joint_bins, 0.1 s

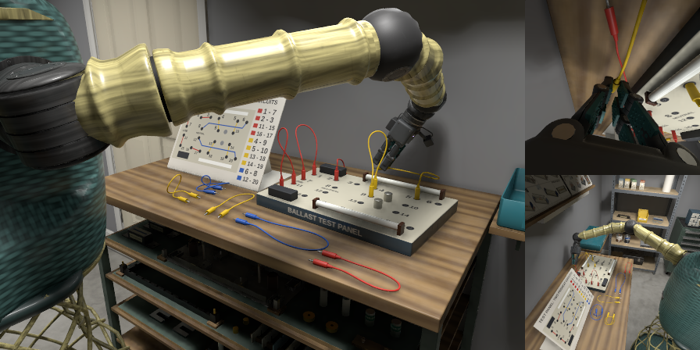R joints 103 31 51 57 -30 -68 -91, 959 -256 81, -5 49 -87, -99 -11 -1, 11. Torso joints 638. Base. Camera -119 -817 441, 67 67 -33, 70 -71 -2

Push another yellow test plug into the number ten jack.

134 124 128 128 114 117 121 0 128 128 128 128
